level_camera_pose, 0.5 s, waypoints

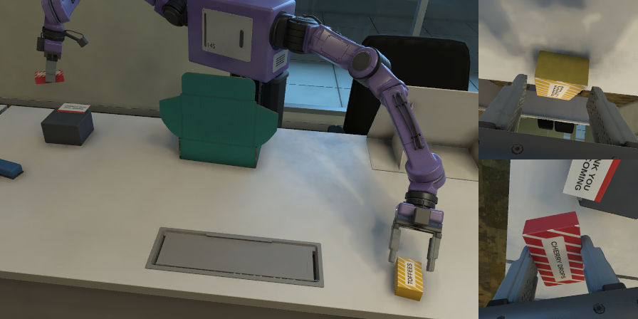R -594 570 1339, -24 97 -9, 34 0 -94, 49. L 409 702 684, -22 68 -70, 95 0 -30, 70. Base. Camera 1483, 2 55 84, 100 -4 0
R351643585476597491534500406049 L602676421478568430595500470070 B500500500

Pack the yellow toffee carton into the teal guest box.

R351643585476597491534500406047 L601679418478567429595500470064
